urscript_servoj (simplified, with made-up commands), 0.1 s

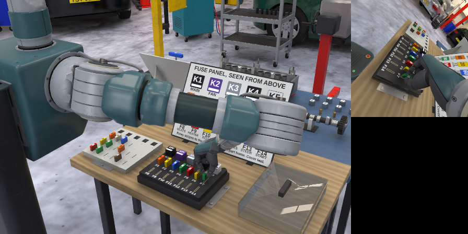R joints 70 66 -103 103 114 -41 -71, 417 -190 927, 0 2 -100, 5 100 2, 0, tips 15 36 124, 17 55 125, 7 45 63, -10 43 56, -22 41 51. Torso joints 833. Base. Camera -364 -674 1610, 70 53 -47, 59 -81 -4
servoj([1.2197, 1.1554, -1.7932, 1.8028, 1.9959, -0.7130, -1.2457])
rq_move(255)
set_thumb([0.015, 0.036, 0.124])
set_index([0.017, 0.055, 0.125])
set_middle([0.007, 0.045, 0.063])
set_ring([-0.010, 0.043, 0.056])
set_little([-0.022, 0.041, 0.051])
set_torso([0.833])
set_base([0.000, 0.000, 0.0000])

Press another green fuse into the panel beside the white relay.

servoj([1.2100, 1.1576, -1.7909, 1.7932, 2.0035, -0.7133, -1.2639])
rq_move(254)
set_thumb([0.020, 0.065, 0.111])
set_index([0.023, 0.027, 0.110])
set_middle([0.007, 0.044, 0.065])
set_ring([-0.010, 0.043, 0.057])
set_little([-0.022, 0.041, 0.052])
set_base([0.000, 0.000, 0.0001])
